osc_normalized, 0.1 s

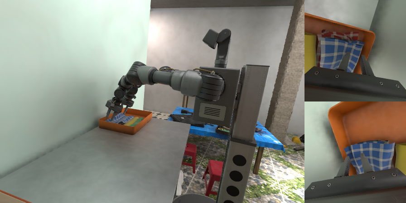R 752 -115 61, 36 5 -93, -92 -13 -36, 32. L 726 80 62, 36 5 -93, 92 12 37, 32. Base. Camera 4 984 452, 39 -89 -21, -90 -42 8

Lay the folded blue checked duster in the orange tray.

[0.000, 0.003, 0.009, 0.014, -0.017, 0.000, 0.42, 0.005, 0.003, 0.008, -0.001, -0.018, 0.000, 0.42, 0.000, 0.000, 0.000]
